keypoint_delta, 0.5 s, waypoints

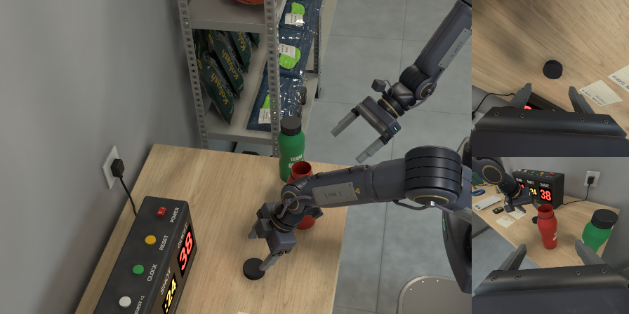R 191 1108 1127, -77 50 -39, -45 0 89, 100. L -42 1212 895, -45 89 4, 28 18 -94, 76. Camera 1305, -6 71 71, 100 8 0

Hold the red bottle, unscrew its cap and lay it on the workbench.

R500500501 L534494498448478509460460508
